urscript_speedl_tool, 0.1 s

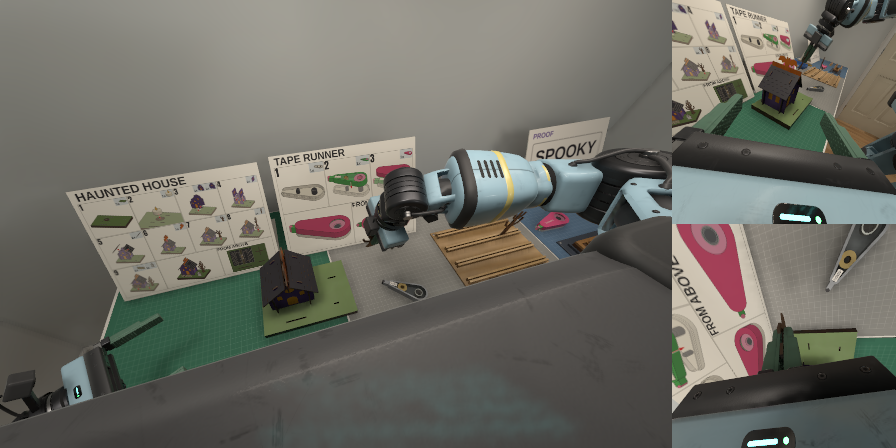R 97 482 362, -10 96 26, 28 28 -92, 3. L -302 463 110, 72 14 68, 69 1 -73, 109. Base. Camera 624, 0 76 65, 100 0 0

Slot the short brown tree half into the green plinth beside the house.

speedl(in_tool([-0.236, 0.010, 0.039, -0.53, -0.27, 0.08]), a=5) # right
rq_move(255) # right
speedl(in_tool([0.000, 0.000, 0.000, 0.00, 0.00, 0.00]), a=5) # left
rq_move(1) # left
set_base([0.000, 0.000, 0.00])
